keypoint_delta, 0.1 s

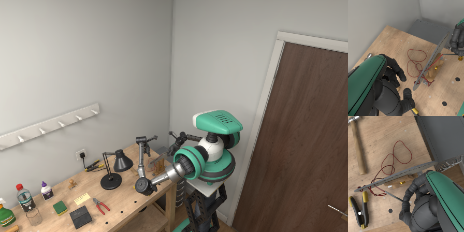R -12 1216 1340, -46 61 -64, -18 64 75, 0, tips 18 39 106, 20 51 108, 7 46 63, -10 43 56, -22 42 51. L -151 1149 1278, 28 95 -16, 23 -22 -95, 6, tips 18 -32 106, 18 -63 108, 6 -43 74, -10 -40 66, -21 -39 60. Base. Camera 1406, 2 52 85, 100 -3 0

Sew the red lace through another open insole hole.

R508485506511517507507513509t502516490i504485489m500500500r500500500l501500500 L512503504515494495504500500t500500500i500500500m500500500r500500500l501500500 B500500500
